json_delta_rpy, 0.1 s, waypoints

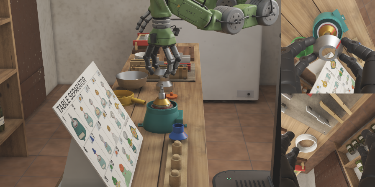R 541 -281 203, 34 -6 -94, 73 65 22, 126, tips 18 -71 146, 18 71 147, -18 71 147, -18 -71 147. L 451 479 199, 0 0 -100, -79 61 1, 47, tips 19 31 146, 18 -32 146, -18 -31 146, -18 31 147. Base. Camera 383 1898 594, 10 -94 -32, -100 -9 -3

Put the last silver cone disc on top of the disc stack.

{"right": {"position": {"x": -0.3, "y": 3.2, "z": 1.1}, "rotation": {"roll": 0.0, "pitch": 0.2, "yaw": -0.1}, "thumb": {"thumb_x": 0.0, "thumb_y": 0.8, "thumb_z": 0.7}, "index": {"index_x": 0.0, "index_y": 0.4, "index_z": -0.1}, "middle": {"middle_x": 0.0, "middle_y": 0.2, "middle_z": 0.5}, "ring": {"ring_x": 0.0, "ring_y": -0.8, "ring_z": 0.0}}, "left": {"position": {"x": -0.3, "y": 3.1, "z": -1.3}, "rotation": {"roll": -0.3, "pitch": -0.4, "yaw": 0.0}, "grip": 0.25, "thumb": {"thumb_x": -0.1, "thumb_y": -1.1, "thumb_z": 0.2}, "index": {"index_x": 0.0, "index_y": 3.4, "index_z": -0.4}, "middle": {"middle_x": 0.0, "middle_y": 2.9, "middle_z": -0.4}, "ring": {"ring_x": 0.0, "ring_y": -3.8, "ring_z": -0.7}}}
